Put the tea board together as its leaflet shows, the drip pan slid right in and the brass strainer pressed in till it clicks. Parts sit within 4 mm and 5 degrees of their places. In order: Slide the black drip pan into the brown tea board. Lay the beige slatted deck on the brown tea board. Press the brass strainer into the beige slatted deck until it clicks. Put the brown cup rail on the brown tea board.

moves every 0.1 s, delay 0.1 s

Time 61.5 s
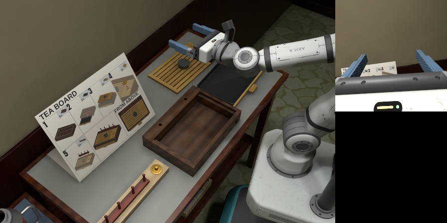C549 R509683485423506564564508577110e643657435

hold
B498500500
B493500499
B486500497
B479500495
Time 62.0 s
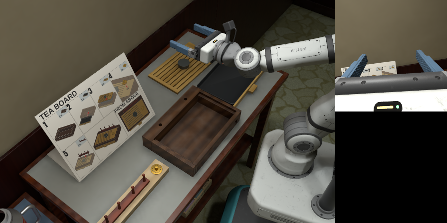C549 R511683485423507564564508577110e645657435

B472500492
B466501489
B460501486
B455501486
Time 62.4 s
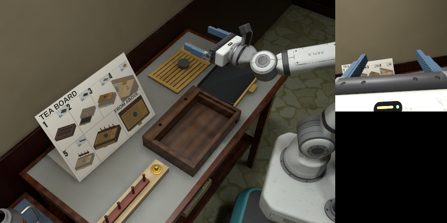C549 R525683481424507565565508576110e659657429

B451501485
B447501484
B444501484
B443501483
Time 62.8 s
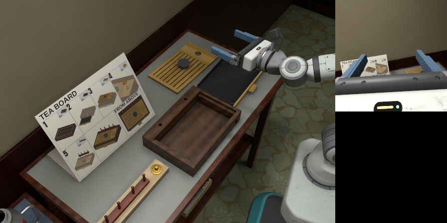C549 R544683476426507567567508574110e674657422

B443502483
B443502484
B445502486
B448502487
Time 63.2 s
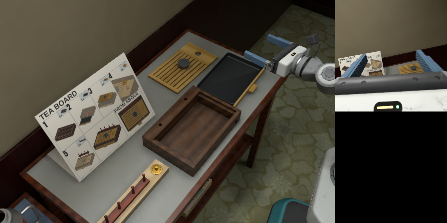C549 R571682470429506570570508571110e701657409

B451503488
B455503491
B461503494
B467503497
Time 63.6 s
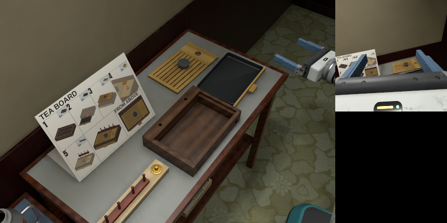C549 R589682466431506572572508569110e714657402

B473503501
B479503504
B486503505
hold
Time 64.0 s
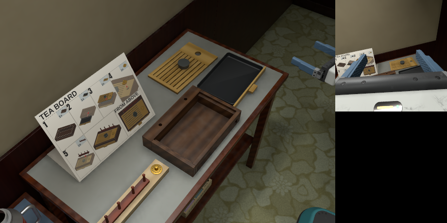C549 R600683463432506573573508567110e726657396

hold
hold
hold
hold
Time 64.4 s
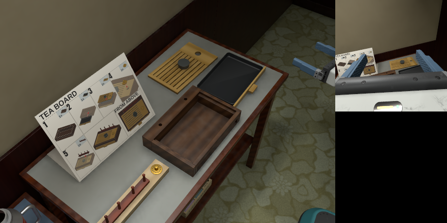C549 R599683463432507573573508567110e726657396

hold
hold
hold
hold
R500507508494504502500 B500500500
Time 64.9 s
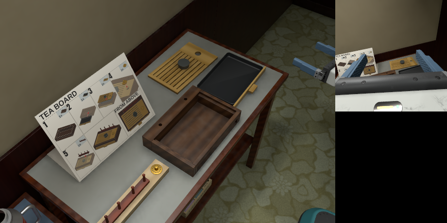C549 R599683463432506573573508568110e726657396

R500516518486510505495
R500526528478516508500
R501532533473519511491
R502535536471522512500
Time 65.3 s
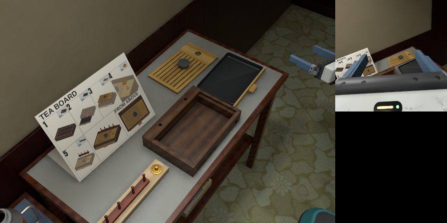C549 R599690471443519580581529551101e716654397

R502536536471523512497
R501537535472523513500
R501537534473524514496
R501537533474525515500
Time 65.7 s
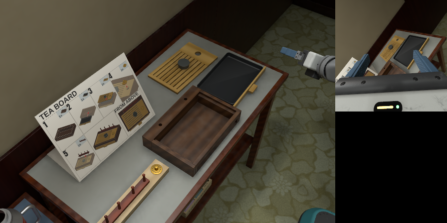C549 R600704484462542582583554511098e703651400

R500537532475525515497
R500537532475525516500
R500537532476526516496
R499537531477526517500
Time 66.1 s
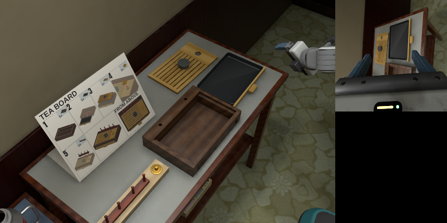C549 R600721500479568571560566455087e683651412

R498537530478527517497
R498537530478527517500
R498537530479527517497
R497537530480527518500
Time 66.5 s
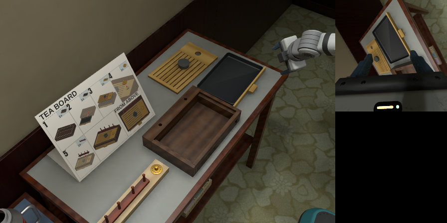C549 R599735511485582555525557422084e673654422

R497536529481527518497
R496536530481528518500
R496536530482528518497
R496533527483525517500
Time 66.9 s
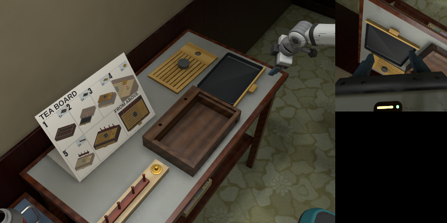C549 R597751524480591536478532408078e664660438

R497528523486521515500
R497520517490516511500
R498513511493510507500
R499506505497505503500
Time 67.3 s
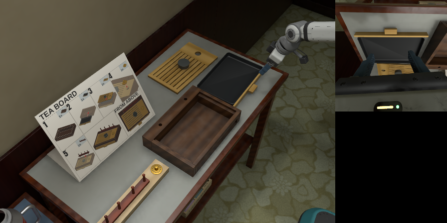C549 R596763535470592523444503417075e660668453

hold
hold
hold
hold
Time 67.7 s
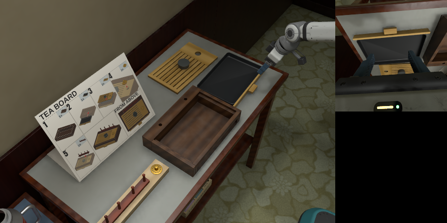C549 R596764535469592523442500419075e660669453

R500502500
R500507500e500508500
R500515500e501516500
R500522500e500522501
R500527500e499523502
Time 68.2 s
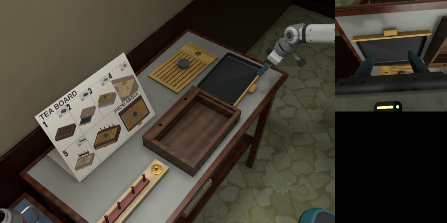C549 R596769535469592523442501419075e660674453

R500525500e500523502
R500522500e500522500
R501520500e501521500
R501522500e500521500
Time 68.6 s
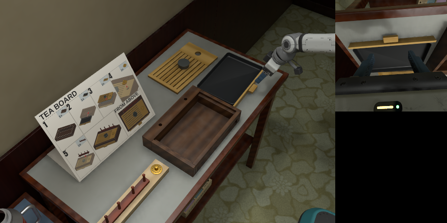C549 R595778536469592523442501419075e659682454

R500521500e500521500
R500518499e501521499
R500513500e502519498
R500506500
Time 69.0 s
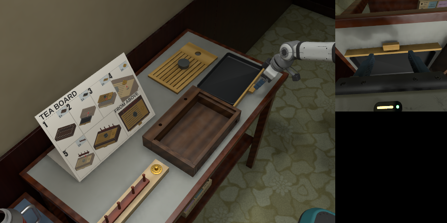C549 R596787535469592523442501419075e659690454

hold
hold
hold
hold
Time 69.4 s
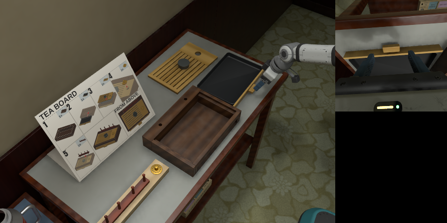C549 R596788535469592523442501419075e660693453

R497510502500500501500
R493521505
R491528507
R491527507
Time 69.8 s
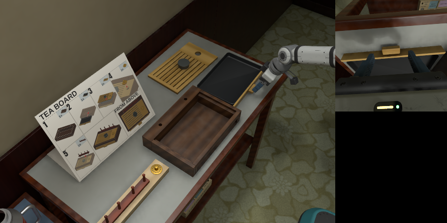C549 R594793536468592523442500419075e658695455

R493521505
R495515503
R497507501
hold
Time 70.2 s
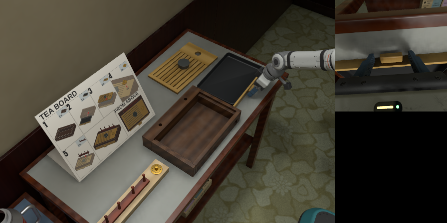C549 R591802539468592523442500419075e654700460

R500500500
R501500500500500501460
R501500500500500501460
R500499500500500500460
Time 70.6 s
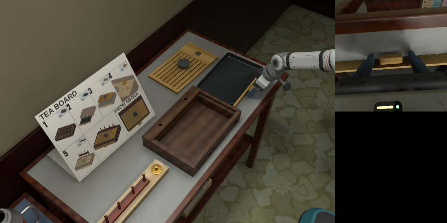C549 R591803539468592523442500419075e654700460

hold
R500500500500500500460
R501500500500500500460
R500500500500500500460
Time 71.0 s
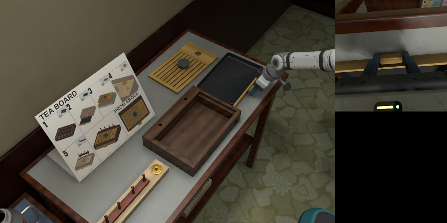C549 R591802539468592523442500419050e654700460

R500500500500500500490
R500500500500500500490
R500500500500500500490
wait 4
R500488500
R500476500
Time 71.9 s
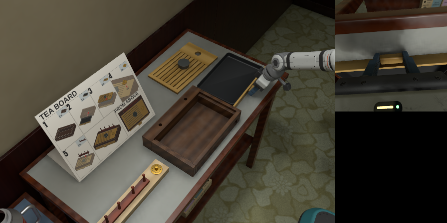C549 R591802539468592523442500419050e654700460

R500462497
R501458491
R502462477
R503472463
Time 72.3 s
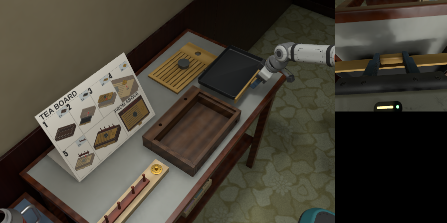C549 R591786534468592523442500419050e659693452

R504485452500501501500
R505494447500501500500
R505498445500501500500
R505499445
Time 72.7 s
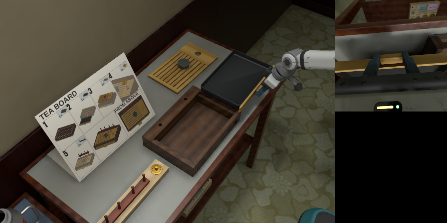C549 R593782513468592523440500420050e665684437

R505499444
R505499444500501500500
R505499445
R505499445
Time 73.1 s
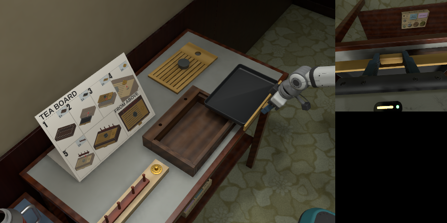C549 R595782490469592524439500420050e672678423

R505499445499501501500
R505499445
R505499445500501500500
R504499445
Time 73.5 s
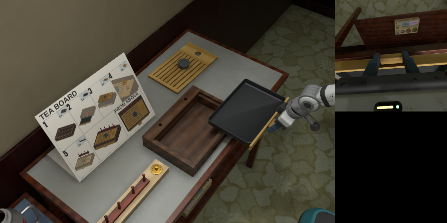C549 R597782469469592524438500421050e678676414

R504499445
R505500445
R504502445500501501500
R501505446
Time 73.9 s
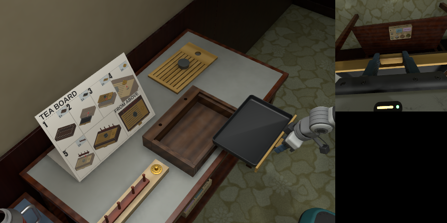C549 R600782446469592524438500422050e688675407

R495517453499501500500
R488530463499501500500
R481537477
R478534488500501500500
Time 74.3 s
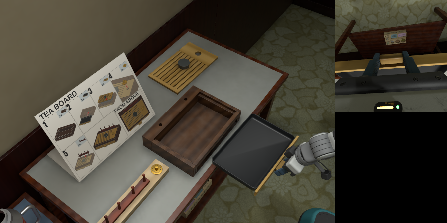C549 R597791428470592525436500423050e685675406

R481524497
R485513502
R492504503
hold
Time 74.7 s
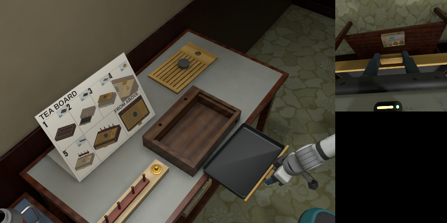C549 R590800427471592525436500424050e670677407

hold
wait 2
R496499504501500501500
R493499507
R491499506500500501500
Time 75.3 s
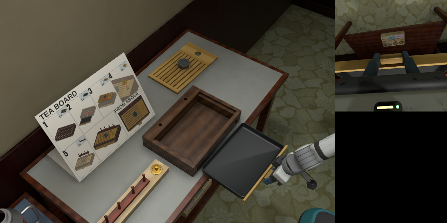C549 R589800428470592525436500424050e668678407

R492498503
R492498502
R493499504501499501500
R495499508501497501500
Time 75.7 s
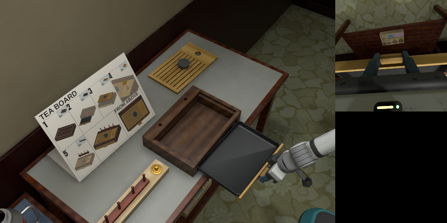C549 R585800429470592525436499424050e666678408

R496498511500496501500
R495498512
R495499511501498500500
R497499507
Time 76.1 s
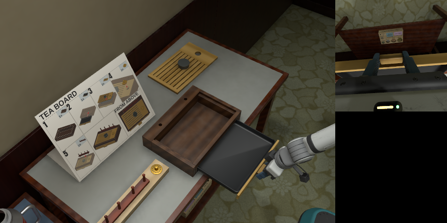C549 R583800433468592523439499421050e665679410

hold
hold
hold
R492499507
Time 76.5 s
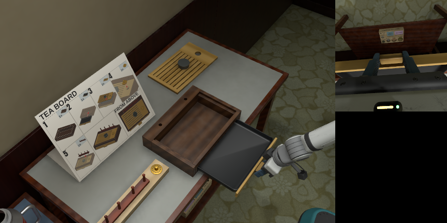C549 R582800435469592524439500420050e664679410

R482499514
R472500521
R468499524
R466499527500500501500
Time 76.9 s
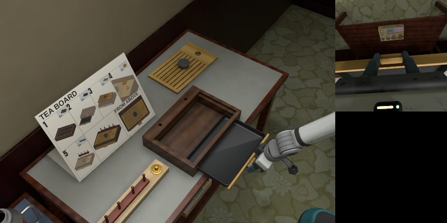C549 R574800441469592523439500420050e658681412

R465499527
R465499527
R467499526
R473499521
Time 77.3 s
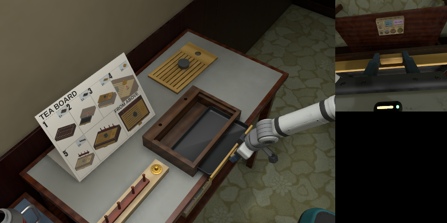C549 R559800453469592523440499420050e647686418

R479499516
R486499511
R490500508
R493499506
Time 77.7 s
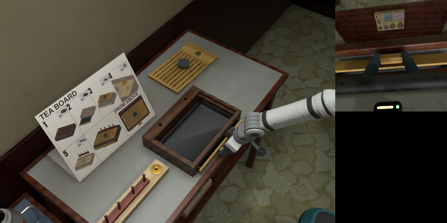C549 R551800459468592523440499420050e640691422

R493500505500500500524
R496500503
hold
hold
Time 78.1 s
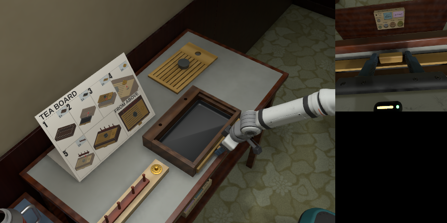C549 R549800460469592523439499420071e639692423

hold
hold
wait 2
R503489498
R505476497
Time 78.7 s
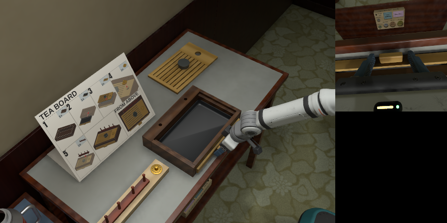C549 R549799460469592523439499420074e640691423

R505461499500499501500
R502456505500498501503
R492467521501497501500
R480483537501495501500
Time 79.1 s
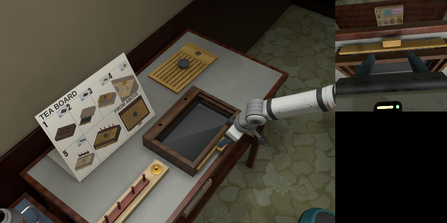C549 R550783463466591523442499419074e646687422

R473497546501494502500
R472500547502494503500
R472501546502494503500
R471503547502494502500
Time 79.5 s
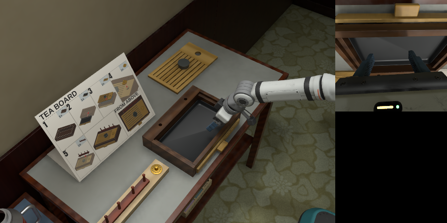C549 R539782480462590522448499415077e640693429

R471503548502494502500
R472502546502494503503
R474502542502495503500
R478502537502495503500
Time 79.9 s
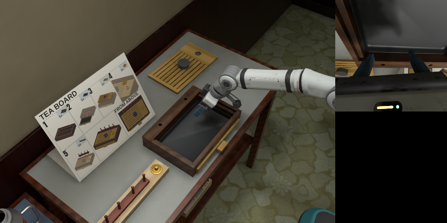C549 R526783502458588520457500410080e628708444

R483501527
R490500518501498501500
R495500508
R499500502
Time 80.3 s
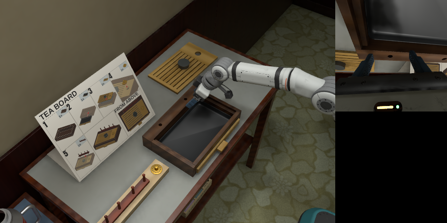C549 R521784510456588519460500408080e624716449

hold
hold
hold
hold
B505500496
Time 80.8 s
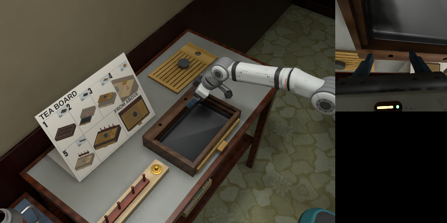C549 R521784510456587520460500408080e624716449

B513500488
B522500478
R500501501 B531499467
R500500501 B538498458
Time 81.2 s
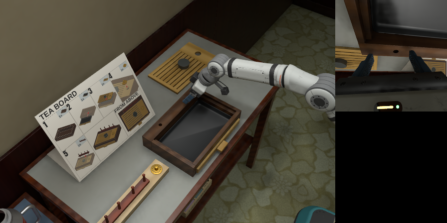C549 R518783517456587521458500409080e620716453

R500501502 B542497453
B545496451
R501499501 B545494452
B543493457
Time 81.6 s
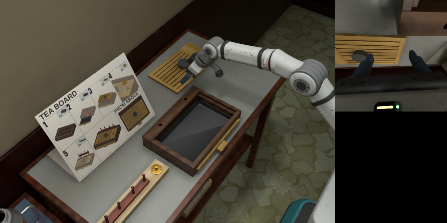C549 R517783546459587526448500415080e612716469

B538491467
B531490481
R499499498 B521488495
R499499498 B511487505
